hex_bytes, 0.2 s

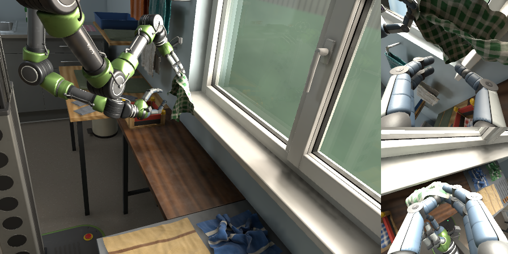R -2 425 1264, 62 74 -26, 8 -39 -92, 0, tips 0 -2 144, 12 5 146, -12 3 147. L -80 560 1286, 70 -32 64, 45 89 -5, 39, tips 0 29 145, 12 -28 146, -12 -28 147. Base. Camera 822, 5 48 88, 99 -10 0

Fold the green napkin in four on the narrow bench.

800800800800800800FFF800800800800800800800800800816807882800800800ABC800800800800800800800800800800800800
